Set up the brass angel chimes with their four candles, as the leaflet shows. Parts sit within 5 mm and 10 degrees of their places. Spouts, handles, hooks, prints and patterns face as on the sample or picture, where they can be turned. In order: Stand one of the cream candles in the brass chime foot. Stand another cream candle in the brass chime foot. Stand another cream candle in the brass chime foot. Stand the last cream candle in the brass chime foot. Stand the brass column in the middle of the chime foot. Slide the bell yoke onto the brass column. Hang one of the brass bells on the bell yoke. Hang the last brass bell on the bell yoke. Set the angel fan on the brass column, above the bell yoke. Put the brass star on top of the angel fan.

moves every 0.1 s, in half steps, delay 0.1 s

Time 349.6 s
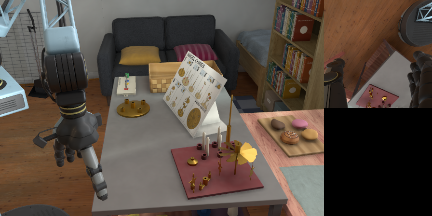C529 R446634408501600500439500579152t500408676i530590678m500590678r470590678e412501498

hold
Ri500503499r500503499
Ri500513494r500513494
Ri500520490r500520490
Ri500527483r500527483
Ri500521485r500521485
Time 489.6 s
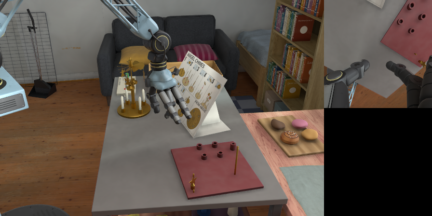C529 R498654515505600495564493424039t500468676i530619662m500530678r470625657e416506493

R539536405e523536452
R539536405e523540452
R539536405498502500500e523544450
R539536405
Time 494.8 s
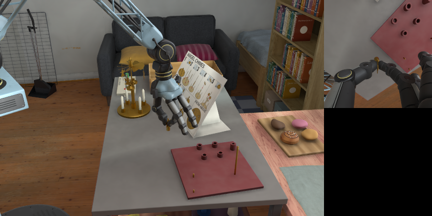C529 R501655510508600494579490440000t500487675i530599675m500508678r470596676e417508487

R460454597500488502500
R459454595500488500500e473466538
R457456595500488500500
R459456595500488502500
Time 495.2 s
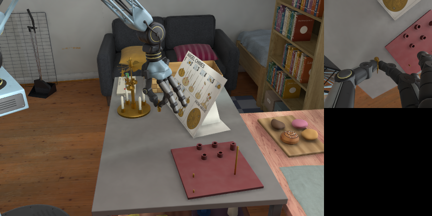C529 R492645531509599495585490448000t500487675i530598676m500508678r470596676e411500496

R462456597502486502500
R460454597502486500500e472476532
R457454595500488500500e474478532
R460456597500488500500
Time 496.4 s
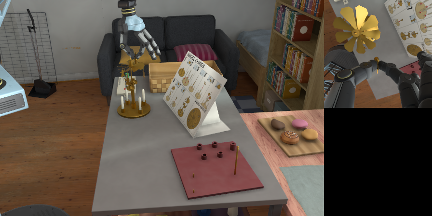C529 R466617594511599497596489474000t500487675i530598676m500508678r470596676e396488520

R464470584500488500500e496502531
R473486565500490500500
R484502541500492500500
R492506517
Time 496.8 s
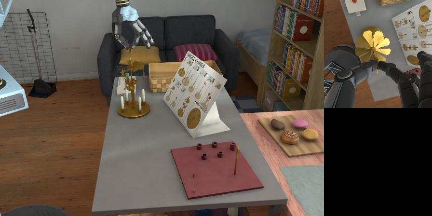C529 R459612610511599498598489482000t500487675i530598676m500508678r470596676e395488527

hold
hold
hold
hold
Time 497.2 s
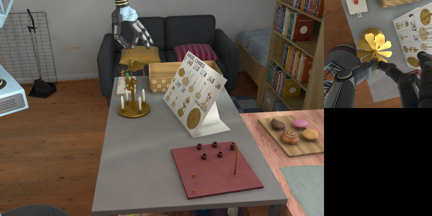C529 R459613611511599498598489483000t500487675i530598676m500508678r470596676e395488528

R500504500
R500508500502500500500
R500512500
R500512498
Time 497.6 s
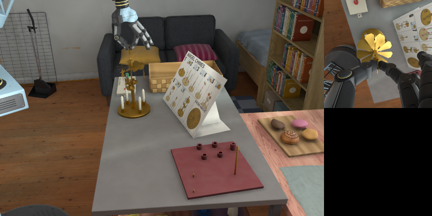C529 R459614611511599499598489483000t500487675i530598676m500508678r470596676e396488528

R498512500
R498510500
R500510498500502502500
R500510498
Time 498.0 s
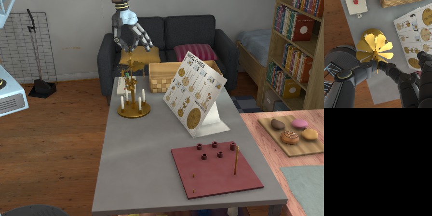C529 R459617611511599499598489482000t500487675i530598676m500508678r470596676e397489529

R500512500
R498512500
R500510500
R500510500
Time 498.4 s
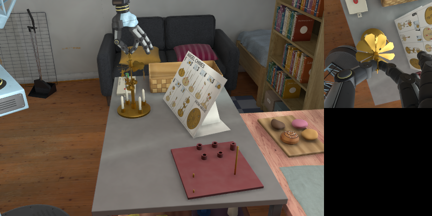C529 R458619611510599499598490482000t500487675i530598676m500508678r470596676e398490529

R500512500
R500512500
hold
hold
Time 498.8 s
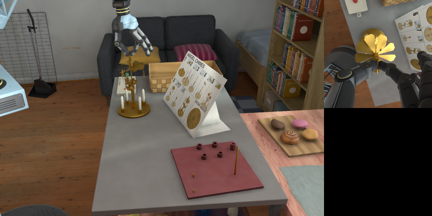C529 R459621611510599499598490482000t500487675i530598676m500508678r470596676e399491530

hold
Rt500504499m500494498
R500500500500502500500t500501500m500499500
Rt500499500m500501500
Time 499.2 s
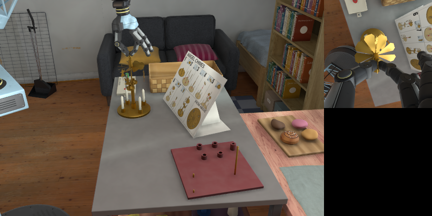C529 R459621611510599499598490482000t500487676i530598676m500508678r470596676e399491530

hold
Rt500499499m500500499
Rt500498499m500501499
Rt500494500i500502499m500505500r500502499
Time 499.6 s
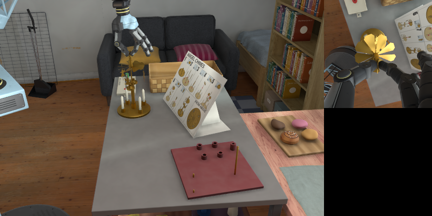C529 R459621611510599499598490481001t500486675i530598676m500510678r470596676e399491530

R500496500t500491500i500514492m500511500r500515492
R500486500t500489500i500515491m500512500r500521487
R500470500t500488500i500512492m500512500r500520487e490490487
R500450500t500488500i500506495m500512500r500514490e482486485
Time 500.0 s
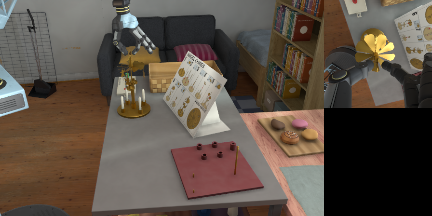C529 R459619611510599499598490481021t500476675i530611668m500520678r470612667e398490530

R501432504500498500500t500488500i500513489m500512500r500509493e474482486
R503420518t500488500i500514489m500512500e475484496
R505420534500498500500t500488500m500511500r500503497e486492504
R511428545t500493500
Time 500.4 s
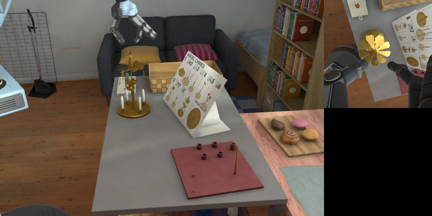C529 R459604613511599499598489482049t500462675i530621661m500535678r470623658e394487527

R511438547
R506454540
R504470526
R504484512
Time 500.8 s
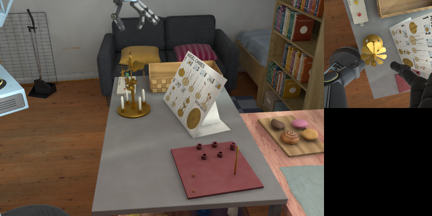C529 R460592622511599499598489482059t500458675i530625657m500540678r470625657e393487531

hold
hold
hold
hold
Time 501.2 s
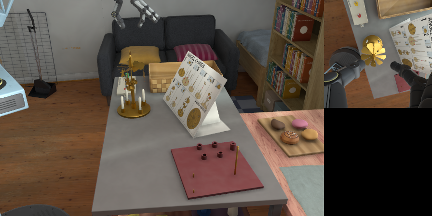C529 R461591623511599499598489482060t500458675i530625657m500540678r470625657e394488531

hold
hold
hold
hold
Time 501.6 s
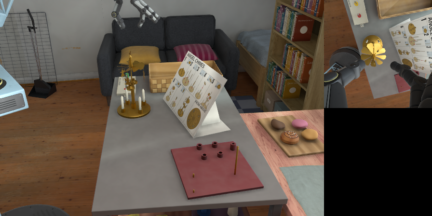C529 R461591623511599499598489482060t500458675i530625657m500540678r470625657e394488531

hold
hold
hold
hold
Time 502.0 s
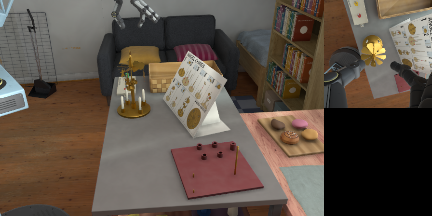C529 R461591623511599499598489482060t500458675i530625657m500540678r470625657e394488531

done
